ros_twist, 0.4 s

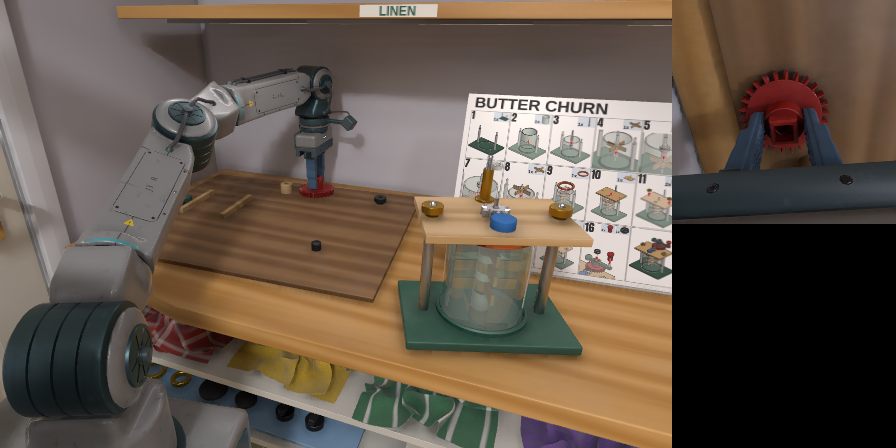R 728 -97 38, 0 -1 -100, -99 16 0, 33. Base. Camera -259 -333 390, 89 17 -42, 19 -98 0

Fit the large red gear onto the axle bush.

twist: {linear: {x: 0.000, y: 0.000, z: 0.027}, angular: {x: 0.00, y: 0.00, z: 0.00}}
gripper: {position: 0.000}
cmd_vel: {linear: {x: 0.000, y: 0.000}, angular: {z: 0.000}}
